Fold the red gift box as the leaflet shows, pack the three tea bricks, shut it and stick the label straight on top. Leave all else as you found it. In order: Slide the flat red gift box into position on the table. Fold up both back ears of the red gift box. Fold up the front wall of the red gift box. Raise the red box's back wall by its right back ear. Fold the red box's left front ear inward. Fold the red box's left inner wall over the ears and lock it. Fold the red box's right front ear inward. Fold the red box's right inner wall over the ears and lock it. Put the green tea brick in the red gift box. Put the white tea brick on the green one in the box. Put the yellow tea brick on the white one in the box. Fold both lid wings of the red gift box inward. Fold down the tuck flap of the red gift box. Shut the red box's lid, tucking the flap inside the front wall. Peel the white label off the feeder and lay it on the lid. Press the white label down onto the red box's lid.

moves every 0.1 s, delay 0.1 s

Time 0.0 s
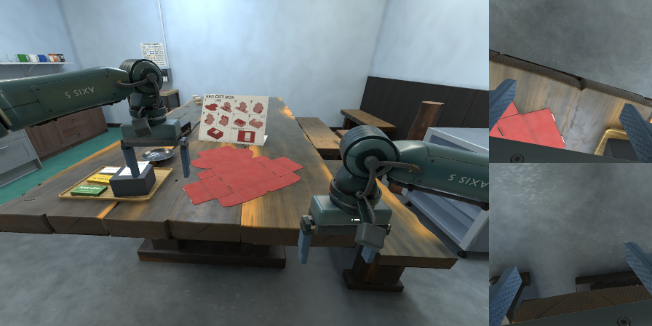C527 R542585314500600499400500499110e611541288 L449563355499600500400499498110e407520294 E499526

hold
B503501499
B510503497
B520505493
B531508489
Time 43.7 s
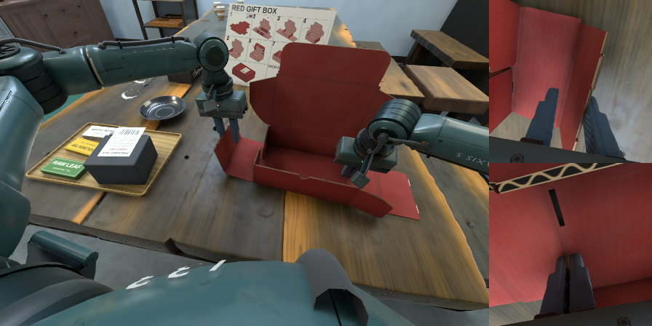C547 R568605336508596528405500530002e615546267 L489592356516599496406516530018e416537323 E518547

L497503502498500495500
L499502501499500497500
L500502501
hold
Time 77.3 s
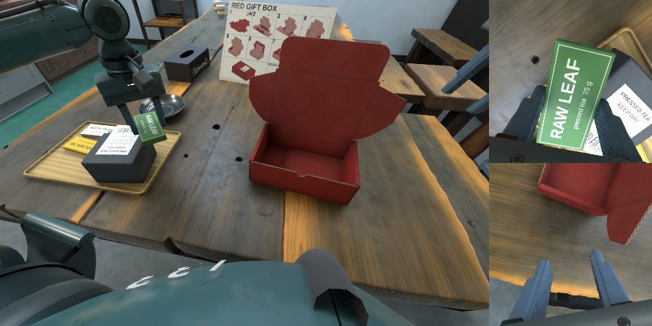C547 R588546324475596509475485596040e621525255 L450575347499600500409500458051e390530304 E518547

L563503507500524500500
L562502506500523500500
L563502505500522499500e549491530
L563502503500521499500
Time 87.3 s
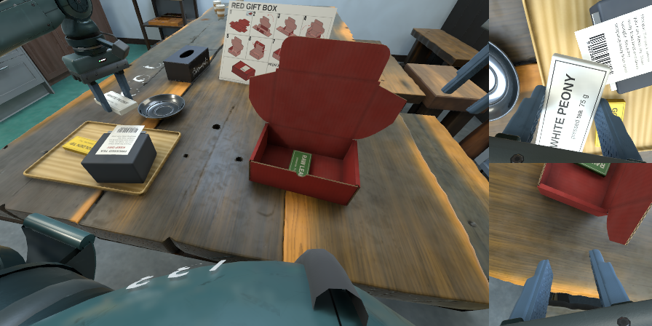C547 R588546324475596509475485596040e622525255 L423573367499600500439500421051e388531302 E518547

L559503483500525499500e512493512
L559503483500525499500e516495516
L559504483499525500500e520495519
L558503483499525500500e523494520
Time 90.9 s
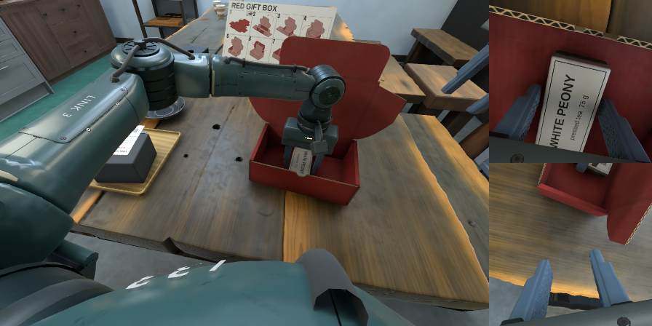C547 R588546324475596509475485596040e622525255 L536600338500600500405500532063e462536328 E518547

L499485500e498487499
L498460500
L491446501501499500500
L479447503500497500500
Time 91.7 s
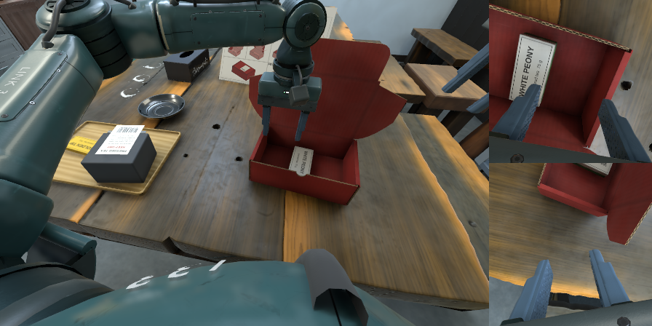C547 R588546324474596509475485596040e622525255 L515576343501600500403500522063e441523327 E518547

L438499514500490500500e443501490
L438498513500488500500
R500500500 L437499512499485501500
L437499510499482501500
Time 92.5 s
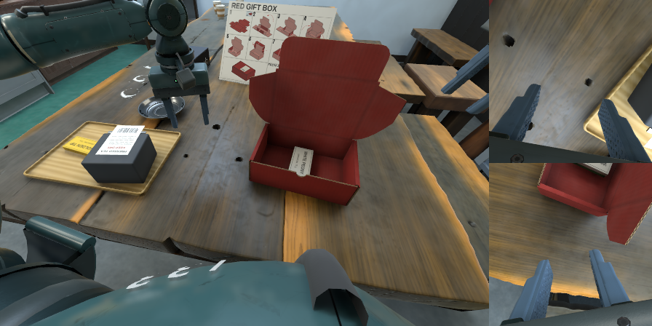C547 R588546324474596509475485596040e622525255 L461575352501600500404501473063e398528311 E518547

L437499507500476501500e468506470
L437499507500477501500
L437499507500477500500
L437499507500477500500
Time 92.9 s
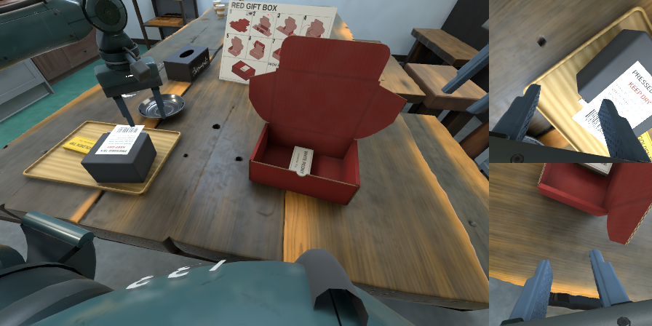C547 R588545324474596509475485596040e621525255 L433574354501600500419501442063e385532298 E518547

L438499507500477501500
L437499507499476501500
L438499507500477500500
L437500508500477501500
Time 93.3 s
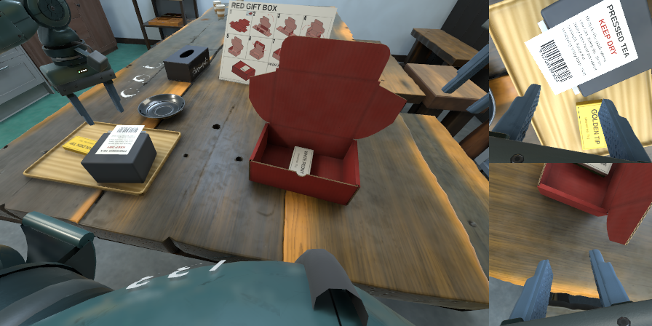C547 R588545324474596509475485596040e621525255 L406574357501600500443501418063e379535289 E518547

L442505507500479501500
L449514506500483501500
L461526505500489501500
L473536505500495500500
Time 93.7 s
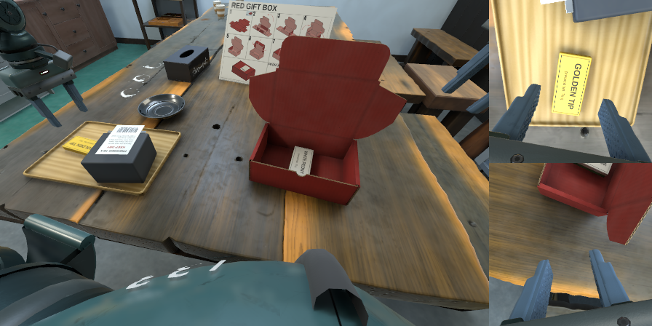C547 R588545324474596509475485596040e621525255 L384579359500600499466500406063e377537286 E518547

L485532503501498500500
L494516501
L500504500
hold
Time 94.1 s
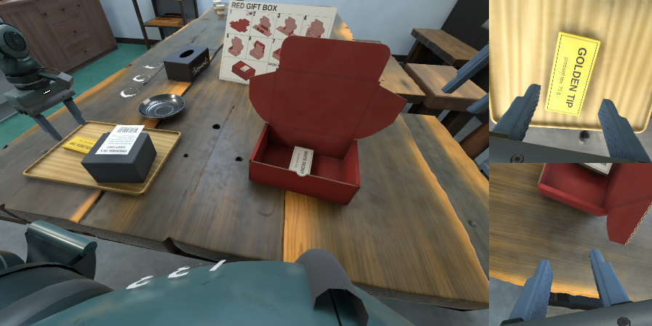C547 R588545324474596509475485596040e621525255 L380588360501600500468500405063e377539285 E518547

hold
L501511500
L502522500
L502528500
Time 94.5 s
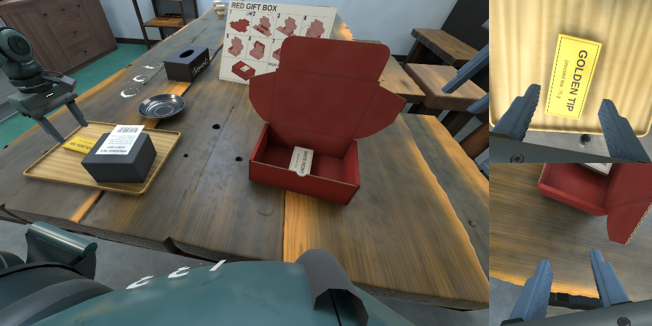C547 R588545324475596509475485596040e621525255 L381593360500600500467500405063e377539285 E518547

L502526500500499501495
L501521500
L500515500500500500494
L500510500
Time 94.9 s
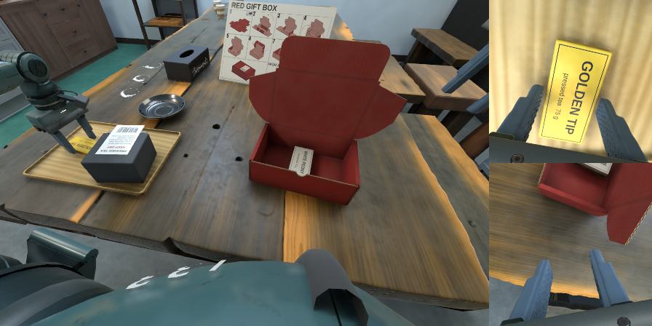C547 R588545324475596509475485596040e621525255 L381602360500600500468500405052e377540285 E518547

L500507500500500500488
L500504500
hold
hold
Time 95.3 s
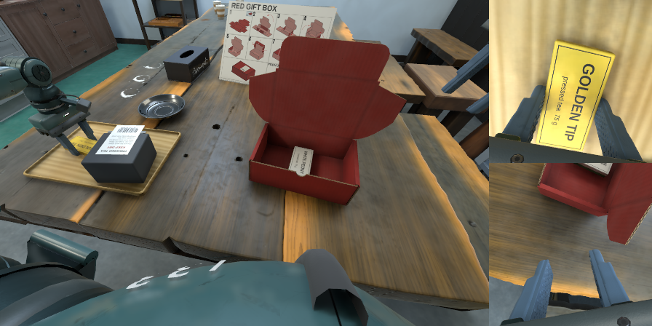C547 R588546324474596509475485596040e621525255 L381603360500600500468500405051e377540286 E518547

L500499500
L500477500
L500452501
L503437500500501500500
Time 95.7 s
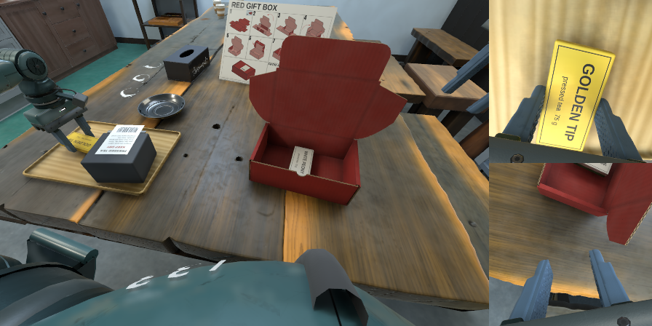C547 R588545324475596509475485596040e621525255 L381593360500600500468500405051e377539285 E518547

L509440499499503500500e504490506
L527455498499510500500e505490507
L546470496500517500500e505492507
L557487495500521500500e505494508
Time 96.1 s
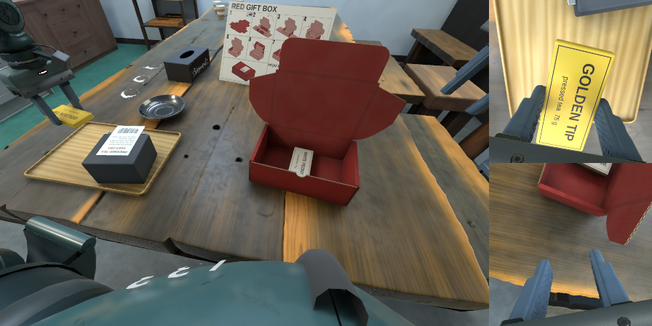C547 R588546324475596509475485596040e622525255 L392574359500600500455500411051e378536287 E518547

L560498494499521500500
L562503494499522500500
L564503494500522499500
L562503494500522499500
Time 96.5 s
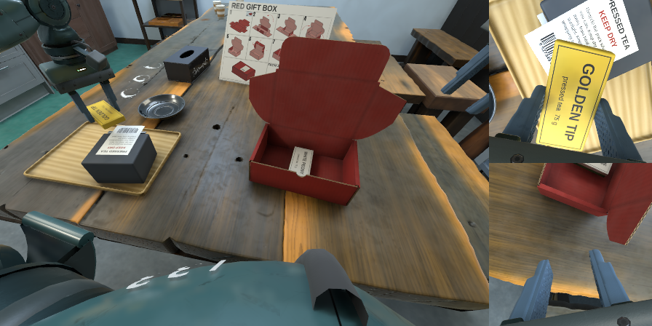C547 R588546324475596509475485596040e621525255 L418574357499600500430500429051e382534293 E518547

L562503494500522499500
L563503495499523499500e522488526
L562502495499522500500
L562502495500522500500
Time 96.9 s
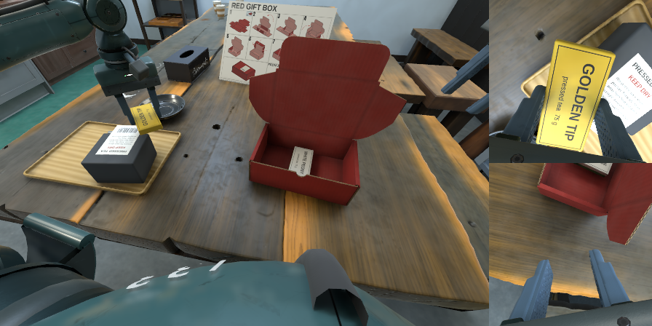C547 R588546324475596509475485596040e621525255 L445574355499600500410499456051e391529305 E518547

L561503494500522499500
L561503494500522499500
L563502495500522499500
L563503494500521499500e544492525
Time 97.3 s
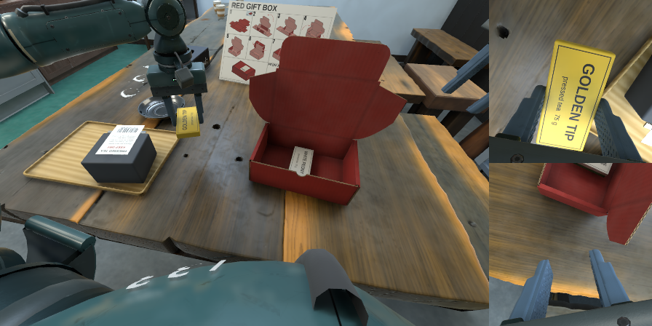C547 R588546324475596509475485596040e621525255 L472576353499600500401499487051e407527317 E518547

L562502493500519499500e546492522
L560502491500517500500e548495519
L561503489500515500500e550496516
L561503488501512500500
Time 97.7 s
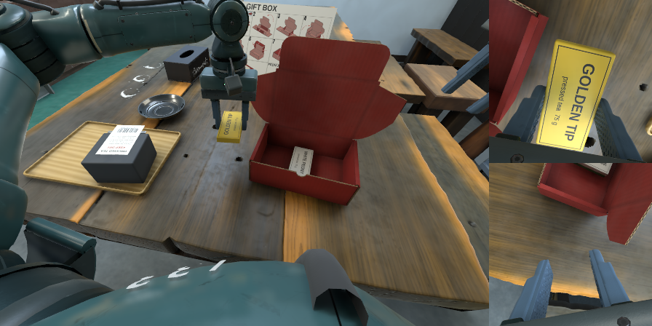C547 R588546324475596509475485596040e621525255 L499577349499600499401499514051e428524325 E518547

L560502487501509499500
L560502486500509499500
L560504486500509499500
L555512488500508500500e552503497
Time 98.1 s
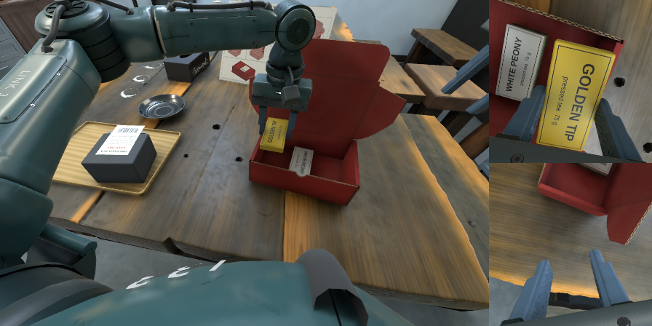C547 R588546324475596509475485596040e621525255 L524578343499600500404500527051e451525328 E518547

L546518490500506500500
L526514495501504499500
hold
hold
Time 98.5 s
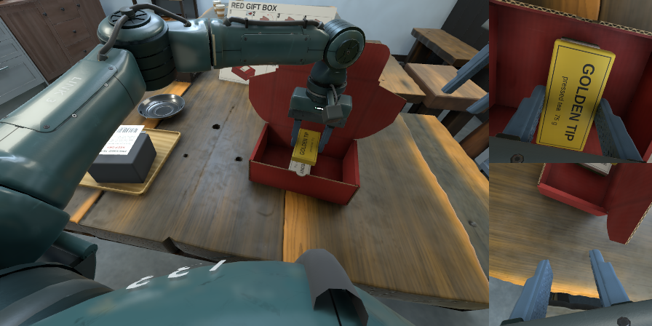C547 R588546324475596509475485596040e621525255 L537584340500600500406500534051e463527327 E518547

hold
hold
hold
hold
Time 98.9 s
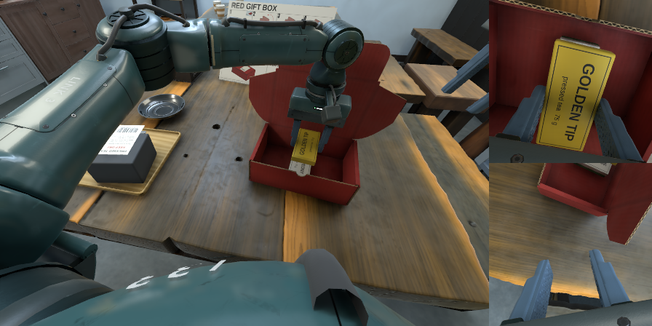C547 R588546324475596509475485596040e621525255 L537584340500600500406500533051e463527327 E518547

L499500501
hold
hold
hold
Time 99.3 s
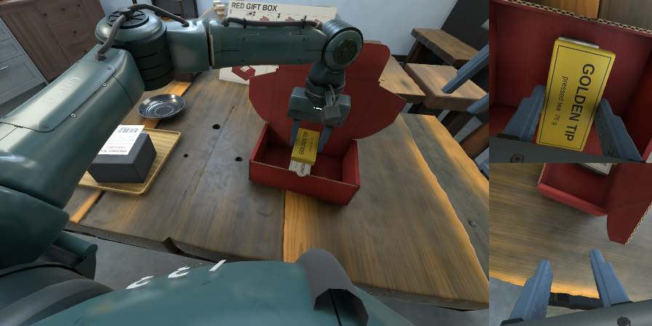C547 R588546324475596509475485596040e621525255 L537584341500600500406500533051e463527327 E518547

L500519501499499500500e501508502
L500536502e501514502
L500535501e503516502
L500520500e501511501
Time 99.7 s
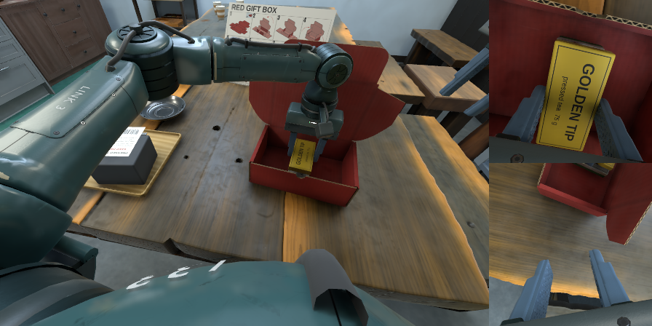C547 R588547324475596509475485596040e622525254 L536596341500600499405500533051e463533327 E518547

L500507500
hold
L500501500
hold
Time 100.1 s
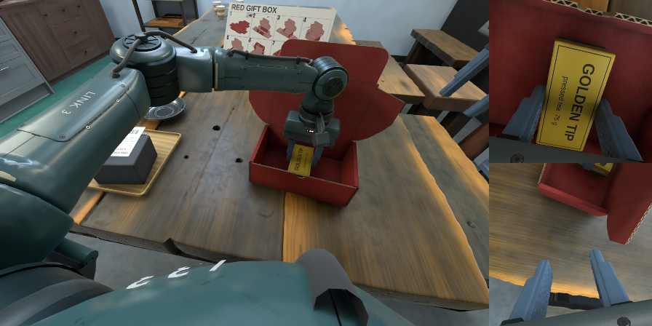C547 R588547324475596509475485596040e622525254 L537598341500600500405500533051e463534328 E518547

L500501500499500500510
hold
L500501500500500500509
hold
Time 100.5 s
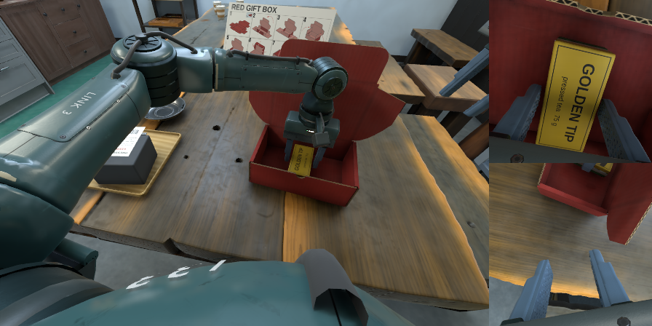C547 R588547324475596509475485596040e622525254 L537598341500600500405500533063e463534327 E518547

R500500501500501501500 L500495500
R499501504499503502500 L498475500
R498502507498506502500 L494453500500501500497
R498502509498508502500 L485444502500504499500
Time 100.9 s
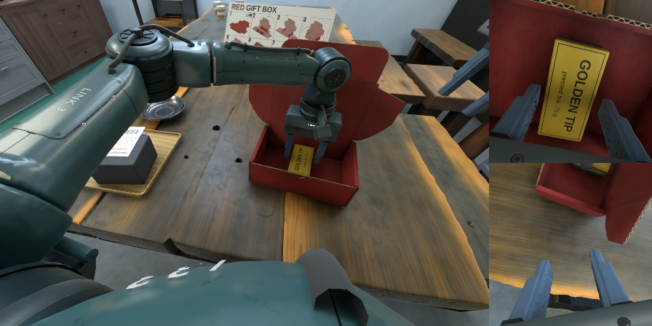C547 R587547326473596508480486597040e621526255 L535588341500600500406500533061e462530327 E518547

R498502509498508502497 L475450504499508498494e472476500
R498502510498507503500 L463459508499513496500e459483501
R498502510498507503500 L454467511499517494495e449491500
R498502510497508503500 L449472512499519493500e445496497
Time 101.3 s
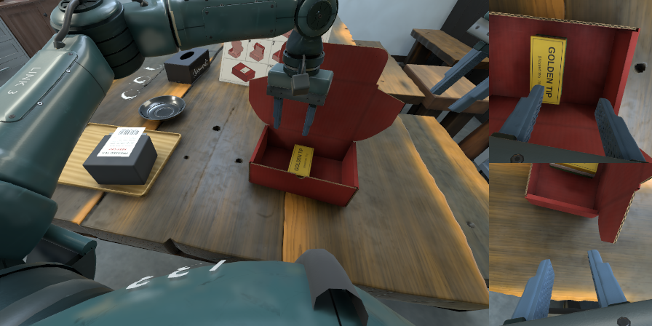C547 R586548330470595509491488599037e619526258 L521569344506600499413506549050e445523327 E518547

R498502509497508502500 L450474512499519493496e449498494
R499501509498508502500 L452473513500521493500e454500492
R498502510498508502500 L457474515500524493496e463501491
R498502510498507503500 L468477516501525493500
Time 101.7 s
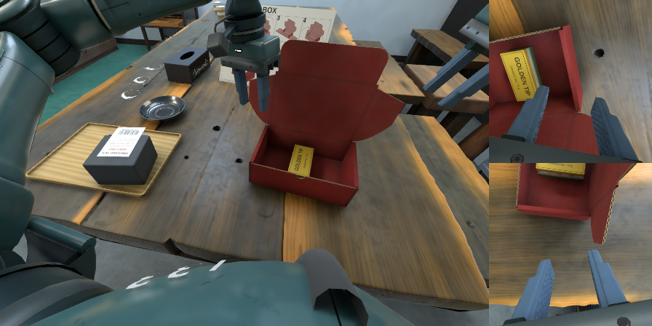C547 R586549334468594508503492600037e617526261 L501558350516599496434514574042e425522324 E518547

R499502510498507503500 L479480517503526492500
R498501509498508503500 L488483517504527492500
R498502509498508502497 L494485517504527492495
R498502510498507502500 L498487517504527491500
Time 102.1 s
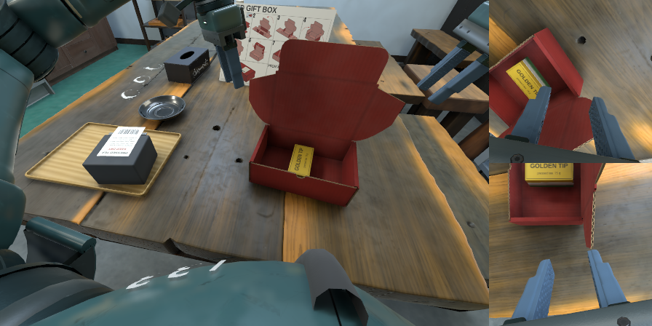C547 R585550338465593509515496599034e615526264 L494550357525597492469515594037e421524323 E518547

R498502510498507503500 L501489518505527491500
R498502509498508503500 L506493520505526491500e513499504
R499502509498508503500 L513498522505526491497
R498502510497508503500 L522505525506526491500
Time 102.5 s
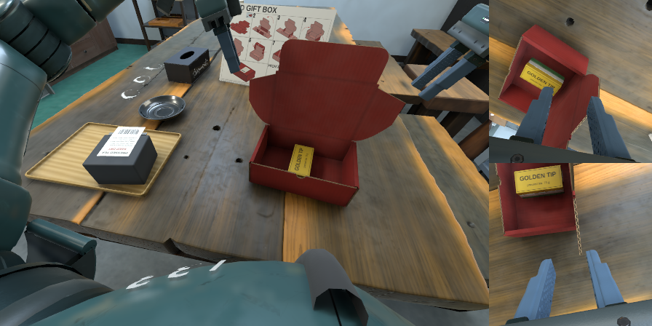C547 R584550342462592510526500597034e613526267 L496547365534593487509510599034e427524325 E518547

R498502509498507502500 L527510527506525491500
R499502506499504501500 L520509518504516495500
hold
hold
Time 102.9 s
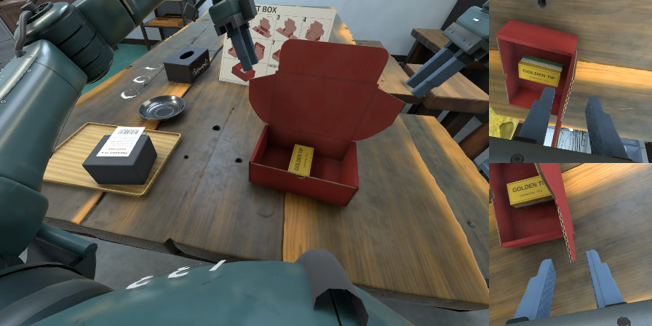C547 R584551345461591511532503595034e611526268 L504550372537591483533504594034e438526328 E518547

hold
R496511501500500500493 L505511499500499500493
R490522503500500500486 L510522498500500500486
R488527504 L512528498500500500500
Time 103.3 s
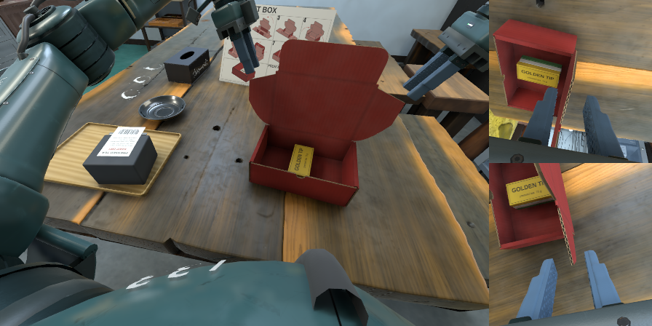C547 R582556345461591511532503595022e612528268 L506554372537591484533504594020e438528328 E518547

R488525503500501501486 L511526498500500500488
R493515501 L506516498
R498506501500500500500 L503506499
R500500500
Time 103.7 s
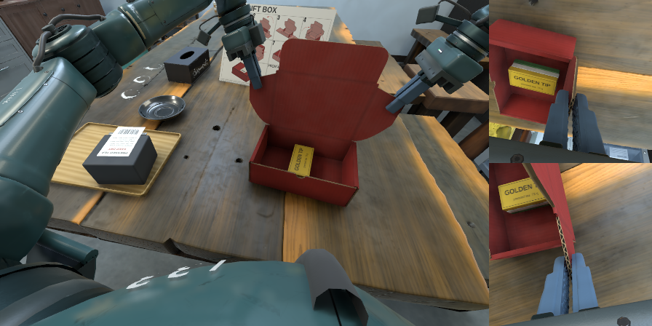C547 R578563346461591511533503594005e612532269 L509562371537591484533504594007e438532328 E518547

R499499500500500500494 L500500500500500499493
hold
R500499500501502500500 L499500500500498500500
R498499497501511500500 L499500496500488501500e485497497
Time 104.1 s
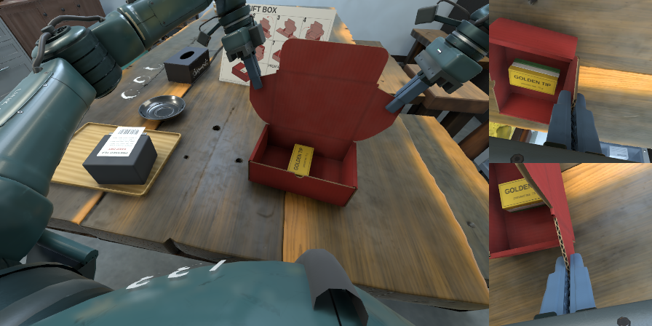C547 R578563346461591511534503594002e613532268 L509562371538591484532503595002e438532328 E518547

R497499494500522500500 L498500493500477501500
R494499492501527499500 L499501490501472501500
R494499492502528499500 L500501489501472501500
R493500492502529499500 L500501489501472501500
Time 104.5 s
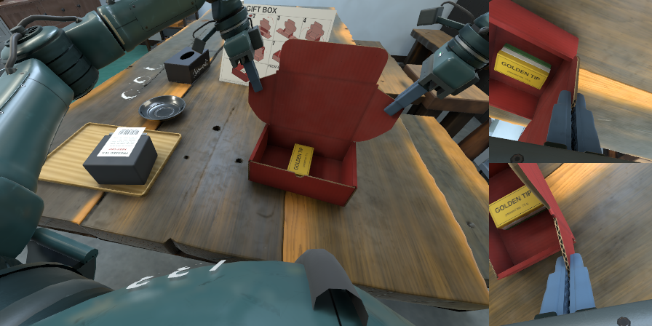C547 R577563343469592525565501576002e619532261 L508562368541591501495501600002e427532326 E518547

R492500492502529500500 L501501489500472501500
R492500494501528500500 L502501490500472501500e491492496
R492499496500528500500 L503501491499471501500e498489498
R491499497500528500500 L504502491499471501500
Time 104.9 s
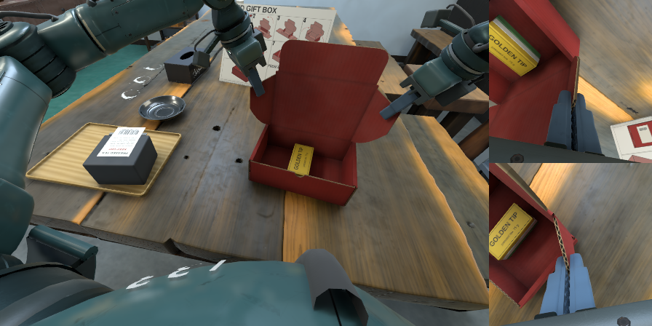C547 R573563340483591537590500543002e621529257 L509562364537591519455500589002e422529324 E518547

R491500497500529500500e495488504 L505502492499471501500
R491500497501528500500 L505502492500472501500
R491500498501529500500 L505502492500472501500
R491500499502528500500 L505503493501472500500
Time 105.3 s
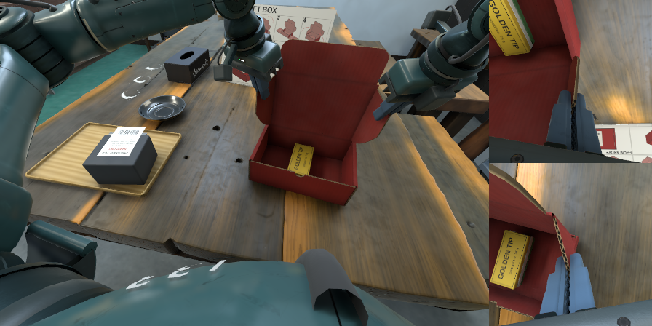C547 R569563339500591542600499502002e618525260 L512561360527590533423500564002e425525325 E518547

R491501498504528500500 L506503493502472499500
R490503495508526500500 L504505490506474497500
R490506491513522498500 L501508488510478495500e506494500
R491510486518515496500 L497513484516485493500
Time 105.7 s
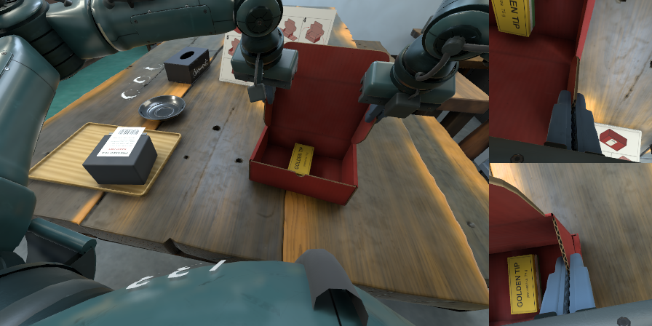C547 R565564337518585550594500466002e614522264 L514563356517585550405501532002e430523325 E518547

R492515482523508494500 L493517482522491492500
R494520480525502492500 L491522481524497492500
R495521480523500492500e501513502 L490524482523499492500
R497514487514500496500 L493517489513500496500
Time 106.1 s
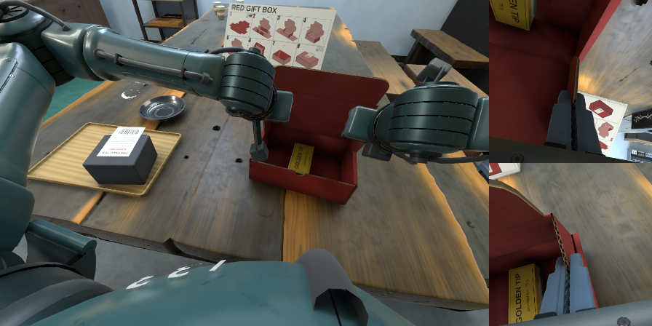C547 R561571329529559575592503462002e616527264 L512569347525559577404504528002e427528326 E518547

R499506495 L496509496504499499500
hold
hold
R501501500499500501510
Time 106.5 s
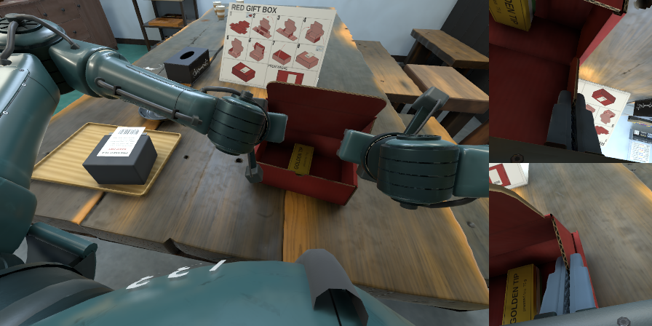C547 R561572327530555578593504462002e616528264 L511571346526555580404504528002e427529326 E518547

R501501500499500501507
hold
hold
R499500500499501500509
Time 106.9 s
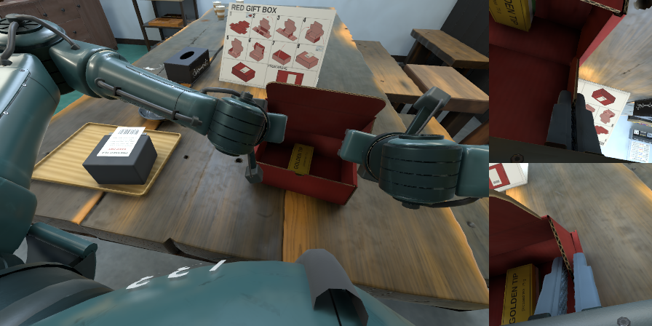C547 R561572327529556578593504462009e616528264 L511571346526554580404504528002e427529326 E518547

hold
R500500501
hold
R500500499499498500509
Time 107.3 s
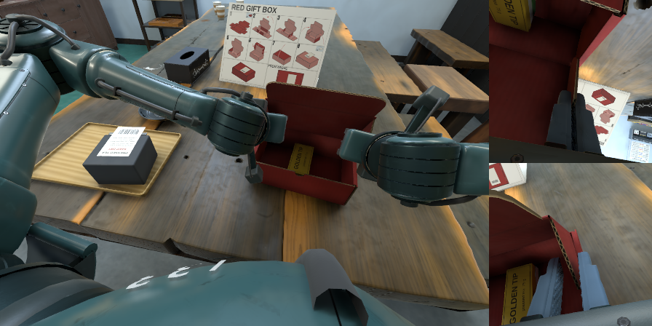C547 R561572327530556577592504462018e616528264 L511571346526554580404504528002e427529326 E518547

R499495493497488500500
R499489488495478501506
R501487486493477506500
R503488487491481512500
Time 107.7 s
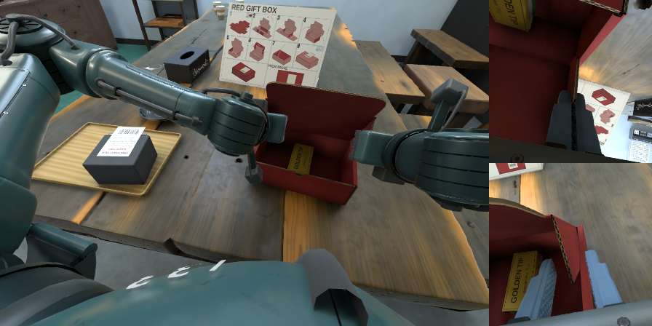C547 R561569323509562578599505485032e624527250 L511571346526555580404504528002e427529326 E518547

R506491491489490519500
R509493495488497524500e513503462
R510495497487501526500
R510494497486503526504
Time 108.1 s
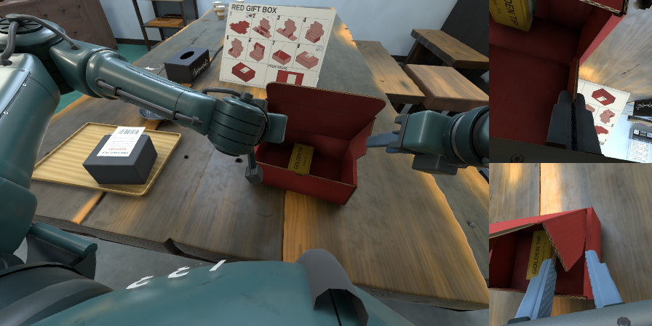C547 R564565320481572567593535490032e631528233 L511571346526554580404504528002e427529326 E518547

R510494497486503526500
R509494497486503526500
R508494497486503525500
R507493498486502525500
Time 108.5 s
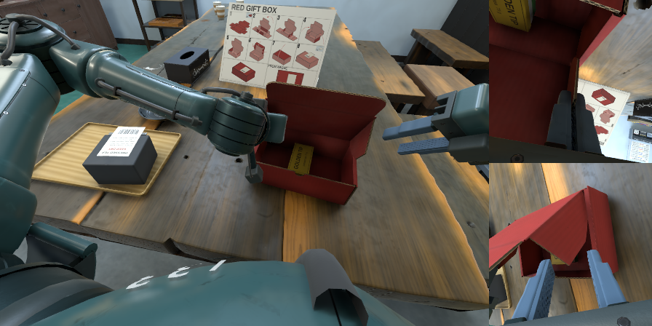C547 R569562319456572553573563475036e632532227 L511571346526555580404504528002e427529326 E518547

R504493498486502526500
R503492499487503526503
R501492500487503525500
R499491501486502525500
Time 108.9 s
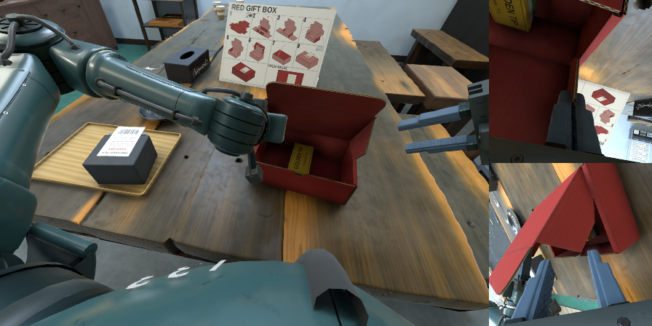C547 R570559318432560543544580459039e633536225 L511571346526555580404504528002e427529326 E518547

R497491501486502526500
R496490502487502526500
R496490503487503525500
R495490503487503525500e500506505
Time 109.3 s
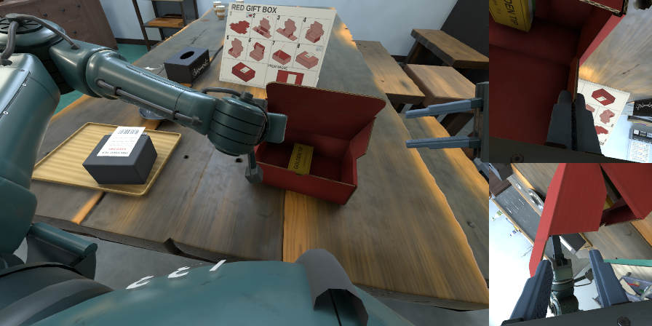C547 R569555319415538535512580441039e633540227 L511571346526555580404504528002e427529326 E518547

R494490504486502525500
R493489505486502526500
R489489507486503526500
R484490509488503524500
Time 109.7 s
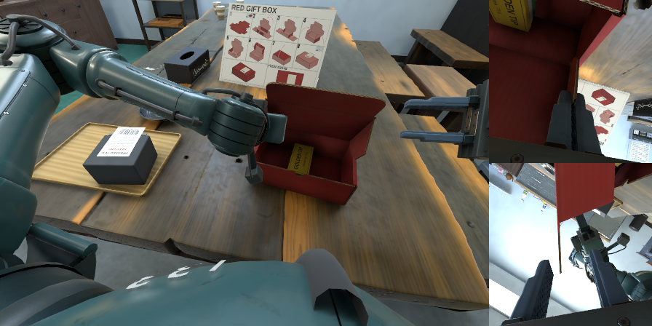C547 R566550321407511534481565426039e632544229 L511571346526555580404504528002e427529326 E518547

R475493511492502515500
R469497512496500507500
R479499508
R492500503
